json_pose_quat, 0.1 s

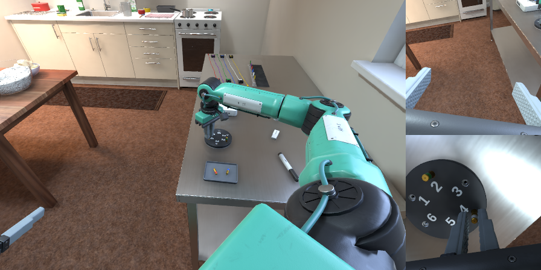R 566 -544 42, 0 -1 -100, 2 100 -1, 14. L 535 53 233, 58 -72 -38, -82 -50 -29, 110. Camera 115 -62 586, 55 -54 -64, -70 -71 0
{"right": {"position": [0.566, -0.544, 0.042], "rotation": [0.000, -0.009, -1.000, 0.003], "gripper": 0.014}, "left": {"position": [0.535, 0.053, 0.233], "rotation": [0.159, 0.682, -0.476, 0.533], "gripper": 0.110}}

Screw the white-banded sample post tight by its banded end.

{"right": {"position": [0.566, -0.544, 0.041], "rotation": [0.000, -0.010, -1.000, 0.003], "gripper": 0.007}, "left": {"rotation": [0.159, 0.681, -0.476, 0.533]}}
